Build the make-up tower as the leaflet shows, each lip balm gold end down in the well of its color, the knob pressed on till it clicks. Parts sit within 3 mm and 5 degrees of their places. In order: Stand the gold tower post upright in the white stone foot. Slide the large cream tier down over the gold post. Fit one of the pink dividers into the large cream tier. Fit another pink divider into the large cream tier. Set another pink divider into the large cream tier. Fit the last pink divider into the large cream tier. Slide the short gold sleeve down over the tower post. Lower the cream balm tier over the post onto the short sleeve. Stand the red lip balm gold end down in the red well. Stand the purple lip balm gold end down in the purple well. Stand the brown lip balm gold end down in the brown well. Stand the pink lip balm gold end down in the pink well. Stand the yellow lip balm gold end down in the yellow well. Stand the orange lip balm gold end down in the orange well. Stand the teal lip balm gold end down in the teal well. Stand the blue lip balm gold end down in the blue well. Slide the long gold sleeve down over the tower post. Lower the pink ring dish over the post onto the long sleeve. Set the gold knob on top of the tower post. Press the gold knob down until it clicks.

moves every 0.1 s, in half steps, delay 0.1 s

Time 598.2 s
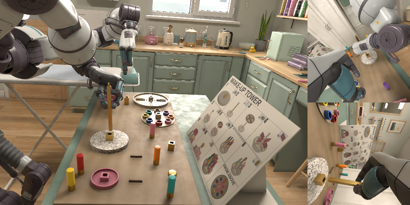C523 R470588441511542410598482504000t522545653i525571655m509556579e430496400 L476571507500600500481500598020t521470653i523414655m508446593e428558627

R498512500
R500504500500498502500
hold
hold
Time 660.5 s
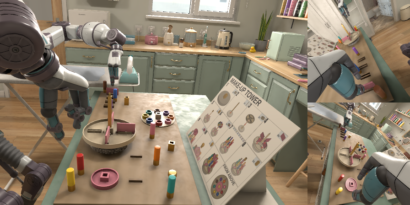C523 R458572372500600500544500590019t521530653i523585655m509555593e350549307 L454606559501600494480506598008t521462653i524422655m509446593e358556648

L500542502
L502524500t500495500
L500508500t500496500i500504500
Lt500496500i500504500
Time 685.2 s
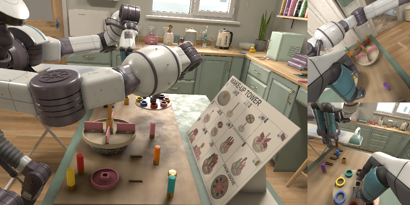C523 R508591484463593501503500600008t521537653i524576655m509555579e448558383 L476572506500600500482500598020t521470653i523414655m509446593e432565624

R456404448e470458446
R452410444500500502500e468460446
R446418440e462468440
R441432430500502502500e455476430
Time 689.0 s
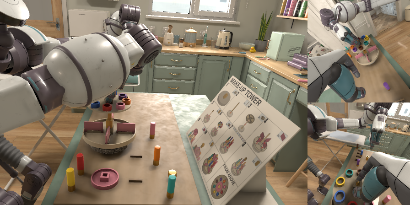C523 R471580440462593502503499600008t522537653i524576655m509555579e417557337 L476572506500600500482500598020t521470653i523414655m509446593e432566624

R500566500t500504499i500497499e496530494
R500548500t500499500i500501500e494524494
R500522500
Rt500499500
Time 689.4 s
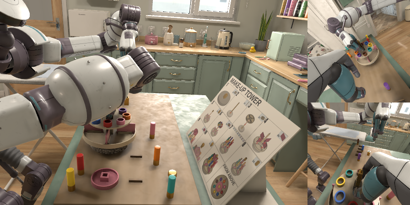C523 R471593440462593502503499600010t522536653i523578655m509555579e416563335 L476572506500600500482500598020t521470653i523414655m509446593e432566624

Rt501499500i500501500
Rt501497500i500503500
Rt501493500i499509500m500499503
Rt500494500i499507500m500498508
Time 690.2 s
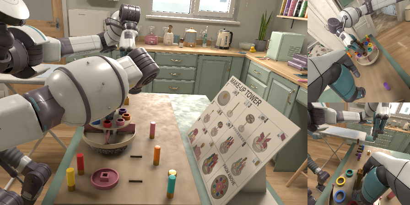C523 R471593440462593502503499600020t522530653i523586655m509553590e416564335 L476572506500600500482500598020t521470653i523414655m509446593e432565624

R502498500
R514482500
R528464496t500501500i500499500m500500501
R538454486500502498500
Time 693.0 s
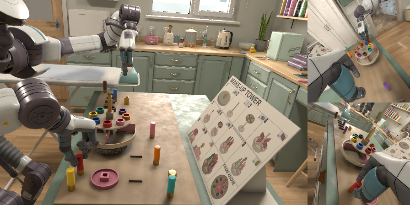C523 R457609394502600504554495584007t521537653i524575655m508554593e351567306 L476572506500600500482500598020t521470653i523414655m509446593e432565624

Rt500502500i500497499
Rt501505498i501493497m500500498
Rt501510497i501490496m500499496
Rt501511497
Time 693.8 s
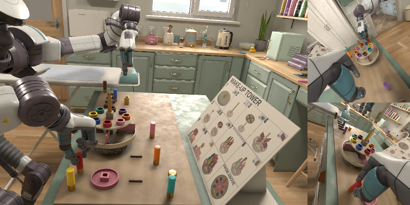C523 R457607394502600504554495584005t521538653i524573655m509554587e351567306 L476572506500600500482500598020t521470653i523414655m509446593e432565624

R500470500
R500482500m500500496
R500494500
Rt502510497i501491497m500500497
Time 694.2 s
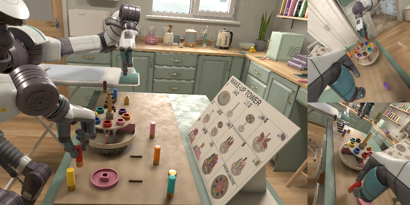C523 R457602394502600504554496584005t521538653i525572655m509554582e351564306 L476572506500600500482500598020t521470653i523414655m509446593e432565624

Rm500501498
hold
Rm500502498
hold
hold
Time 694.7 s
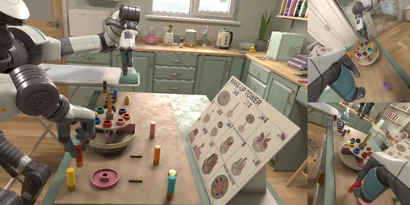C523 R457602394502600504554496584005t521538653i524573655m509555579e351564306 L476572506500600500482500598020t521470653i523414655m509446593e432565624

R504472506
R508446516
R520432542498502500500
R533432566498504502500e582470517
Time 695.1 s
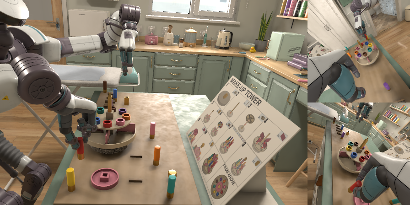C523 R459592399502600504554496584006t521538653i524573655m509556579e357562307 L476572506500600500482500598020t521470653i523414655m509446593e432565624

R543434584498504502500e596462523
R545436588e600462531
R543438586500502500500e596464535
R535448576500504500500e586462537
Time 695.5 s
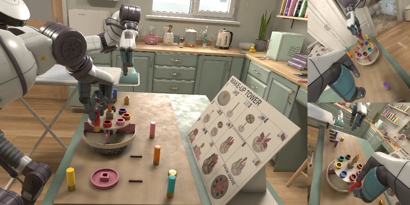C523 R468578417501600503556497583006t521538653i524573655m509556579e379553314 L476572506500600500482500598020t521470653i523414655m509446593e432565624

R526476552
R514502528
R506516508500500498500
R500516500
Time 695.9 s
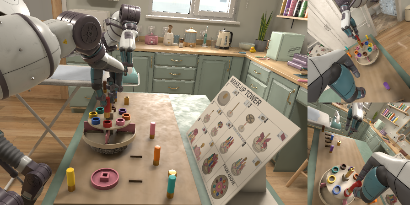C523 R472576425501600502557498582006t521538653i524573655m509556579e387551317 L476572506500600500482500598020t521470653i523414655m509446593e432566624

R498510500
R500504500
hold
hold
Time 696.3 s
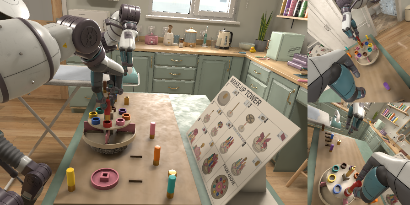C523 R472577425502600502557497582006t521538653i524573655m509556579e387552317 L476572506500600500482500598020t521470653i523414655m509446593e432566624

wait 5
R498502500
R498504500
R500510500
R500518500t502508498i501493498
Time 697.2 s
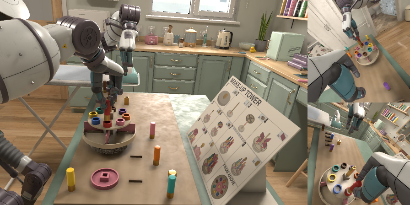C523 R471578425502600502557497582006t521538653i524573655m509556579e386552317 L476572506500600500482500598020t521470653i523414655m509446593e432566624

R500526500t501503499i500498499
R500526500t500499500i500501500
R500516500
Rt500499500
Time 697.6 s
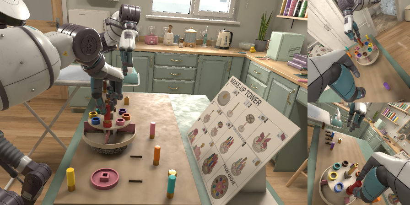C523 R472583425502600502557497582007t521538653i524574655m509556579e386554317 L476572506500600500482500598020t521470653i523414655m509446593e432566624

Rt500499500i500501500
Rt500497500i500503500
Rt500493500i499510500m500498503
Rm500498505
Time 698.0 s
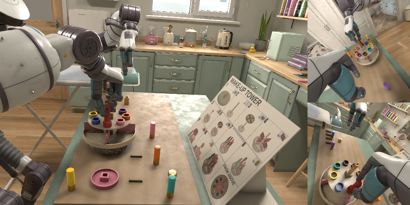C523 R471583425502600502557497582011t521535653i524576655m509556579e386555317 L476572506500600500482500598020t521470653i523414655m509446593e432566624

Rt500496500m500499510
Rt500500501m500499509
Ri499501500m500501508
Rm500500503
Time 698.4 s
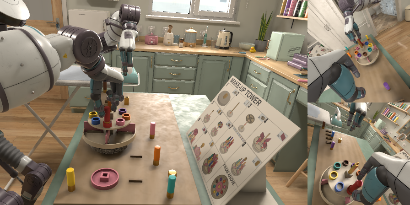C523 R471583425502600502557497582019t521530653i523584655m509554588e386555317 L476572506500600500482500598020t521470653i523414655m509446593e432566624

R500496500m500501503 L498504500t500499500i500501500
R500478500 L488520498498500500500
R500458498e502476504 L474538496498502500500
R498442496 L460558494496504500500
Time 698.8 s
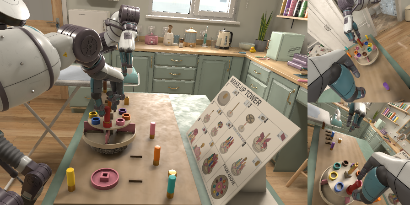C523 R472582425502600502557497582018t521531654i523585655m509554592e386554317 L475574506500600500482500598019t521469653i523415655m509446593e431566625

R496440486500498500500i500501500 L452572492496506498500
R486462448500496502500t500499500 L450578490496506498500
R477484408500494502500e434510471 L452572490496506500500
R471494388500490500500e422516467 L466560490
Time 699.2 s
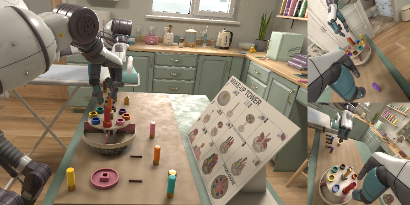C523 R470570420501600502556498583019t521531654i523586655m509555593e383550316 L465589504501600498486502599018t522469653i523415655m509446593e424569630

R469496386498490500500e424518471 L480544494498502500500
R471498390498492502500e430516477 L494526500
R473498392498490502500e436514482
R475496394498490502500e442512486
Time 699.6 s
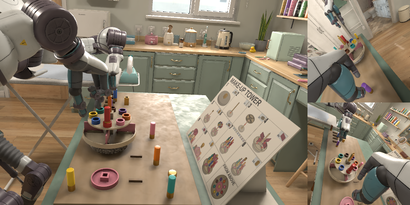C523 R463569393501600502550498587020t521530654i523586655m509555593e363555309 L460599503501600496488504599018t522469653i523415655m509446593e419571632

R475500400498492502500e450510490
R481512426498494502500e460508492
R488520454e474506496
R496516480498498502500e494506500
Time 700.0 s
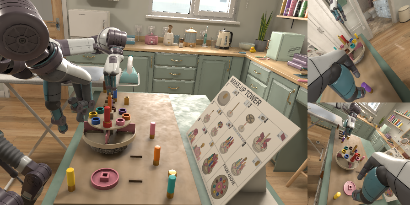C523 R458571374501600501545498589020t521530654i523586655m509555593e353557307 L460599502501600496488504599018t522469653i523415655m509446593e419571632

hold
hold
hold
L500520500
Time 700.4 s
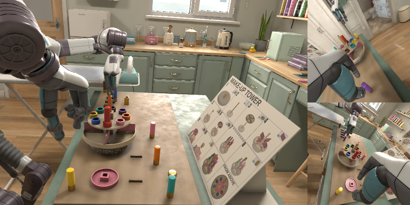C523 R458572372500600501544499590020t521530654i523586655m509555593e353558307 L461599503501600496488504599018t522469653i523415655m509446593e419571632

L500540500t500499500i500502500
L500546500t500495500i501505500
L500540500
L500526500t500496500i501505500
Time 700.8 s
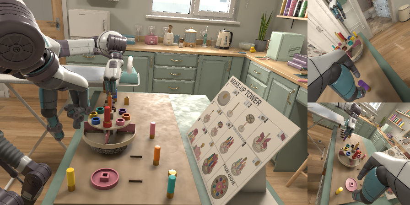C523 R458572372500600500544499590020t521530654i523586655m509555593e353558307 L461607502501600496488504599014t522467653i523418655m509446593e418573633

Lt500496500i500505500
Lt500496500i500505500
Li500505500
Lt499496500i500505500
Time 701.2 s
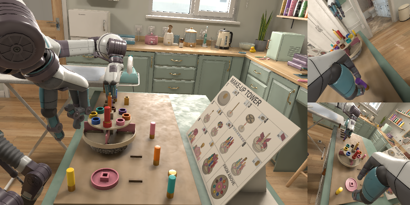C523 R458572372500600500544499590020t521530654i523586655m509555593e353558307 L461609502501600496488504599008t522462653i524423655m509446593e418573633

Lt500498499i501502499
Lt500494498i501505498m500500498
Lt501491497i501509497m500501496
Lt501490497
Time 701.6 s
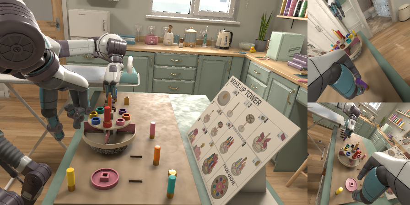C523 R458572372500600500544499590020t521530654i523586655m509555593e353558307 L461609502501600496488504599005t521461653i524425655m509446592e417573633

L500498500t501491498i501510497m500500496
L500484500m500500496
L500470500m500500496e506490496
L500466500m500500496e504488500
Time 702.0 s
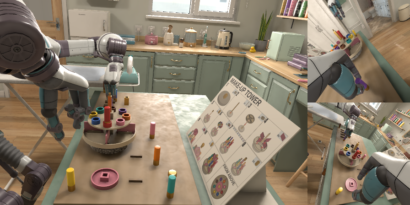C523 R458572372500600500544499590020t521530654i523586655m509555593e353558307 L461606503501600496488504599004t521460653i524426655m509446587e418572633

L502470500e508490494
L502482500m500500496
hold
Lm500500496
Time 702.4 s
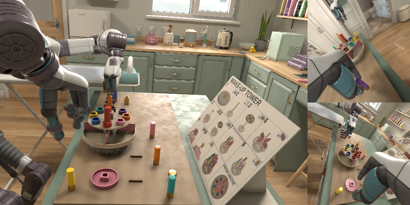C523 R458572372500600500544499590020t521530654i523586655m509555593e353558307 L461601503501600496488504599004t521460653i524426655m509446583e419571633

hold
hold
L508486476500502500500m500498499
L518470448
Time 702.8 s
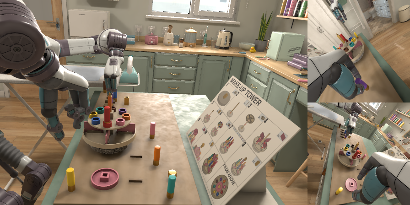C523 R458572372500600500544499590020t521530654i523586655m509555593e353558307 L461601502501600496488504599004t521460653i524426655m509446579e421572631

L531458422500502500500
L537450406500502500500
L539446398500504500500e613492399
L539444396
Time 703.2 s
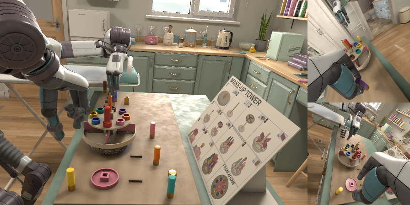C523 R458572372500600500544500590020t521530654i523586655m509555593e353558307 L468591484501600496490504599005t521460653i524426655m509444579e444573613

L539442398500504498500
L539444398
L537446400500502498500e571472397
L533454410500502498500e557472406
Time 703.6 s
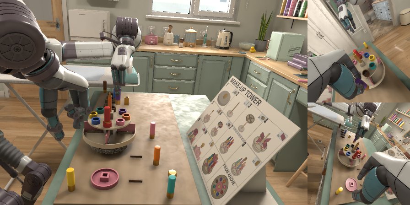C523 R458572372500600500544500590020t521530654i523586655m509555593e353558307 L477579462500600497493503600005t521460653i524426655m509444579e463568589

L522476436e534484438
L514502466e514496472
L506516490498500500500t502490497
L502518500
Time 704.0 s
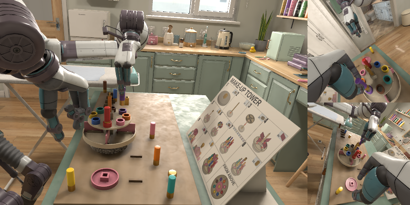C523 R458572372500600501544499590020t521530654i523586655m509555593e353558307 L481575450501600497493503600005t521460653i524426655m509444579e468566580

L500512502
hold
hold
hold
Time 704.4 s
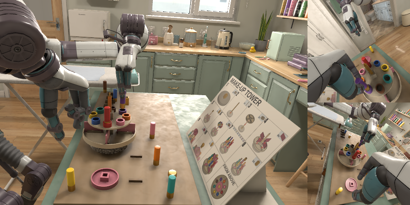C523 R458572372500600500544499590020t521530654i523586655m509555593e353558307 L481577450500600496494504600005t522460653i524426655m509444579e468567581

L500500500
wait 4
L500502500
L502504500
L502510500
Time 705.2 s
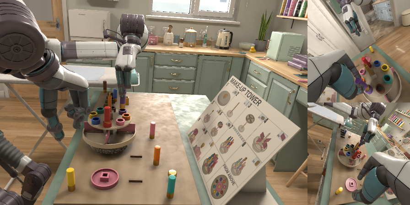C523 R458572372500600500544499590020t521530654i523586655m509555593e353558307 L481577450500600496494504600005t522460653i524426655m509444579e468567581

L500516500t501493498i501507498
L498524500498500498500t500498499i500502499
L498526500t500501500i500499500
L498516500
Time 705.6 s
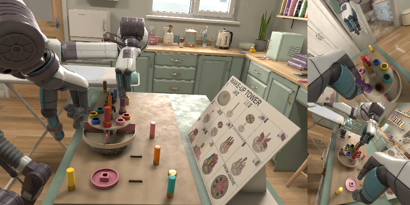C523 R458572372500600501544499590020t521530654i523586655m509555593e353558307 L481582450501600496494504600006t522461653i524425655m509444579e467570582

Lt500501500i500499500
L500500500i500499500
Lt500503500i499497500
Lt500507500i499493500m500502503
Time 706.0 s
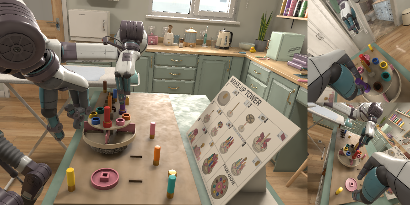C523 R458572372500600501544499590020t521530654i523586655m509555593e353558307 L481583450501600495494505600009t522462653i524423655m509444579e467571582

Li499493500m500501504
Lt500504500m500501509
hold
Li500499500
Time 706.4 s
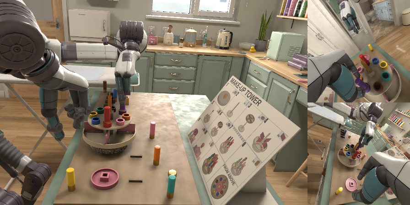C523 R458572372500600500544499590020t521530654i523586655m509555593e353558307 L481583450501600495494505600017t521469653i523416655m509445583e467571582

Lm499499504
L500496500m500500503
L500476500m500500503
L500456502m500500502
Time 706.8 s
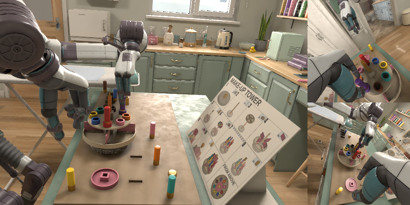C523 R458572372500600500544499590020t521530654i523586655m509555593e353558307 L481582450501600496494505600018t521469653i523415655m509445590e467570582

L496444510m500500502
L490448526e494470512
L480476562e472488554
L469508596500498500500e447506590
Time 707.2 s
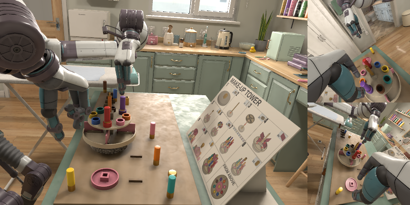C523 R458572372500600501544499590020t521530654i523586655m509555593e353558307 L480572452501600495494505600018t521469653i523415655m509446592e467565583

L465524614e429516609
L463526618e419518609
L461526614e411516605
L461526612502498502500e401508603
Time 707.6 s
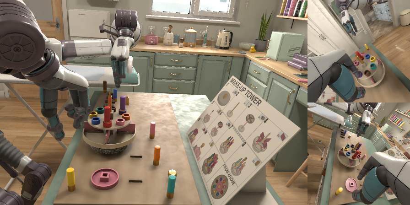C523 R458572373500600501544499590020t521530654i523586655m509555593e353558307 L472576478502600495493505600018t521469653i523415655m509446592e447569610

L463526614e391502599
L463526616e379494595
L463526616e369488589
L463526614502498504500e361478581
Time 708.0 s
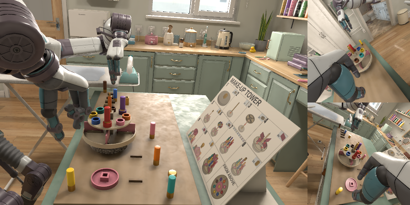C523 R458572372500600501544499590020t521530654i523586655m509555593e353558307 L463581503503600495492505600018t521469653i523415655m509446592e421568631

L463526614e353472571
L463524614
L461526614502498502500
L463526614
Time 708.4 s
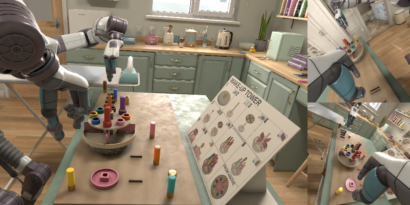C523 R458572372500600501544499590020t521530654i523586655m509555593e353558307 L456586525501600496491504599018t521469653i523415655m509446592e396563642

L463524614
L463524612e360472511
L465524610502498502500e374480501
L467524604e390484495
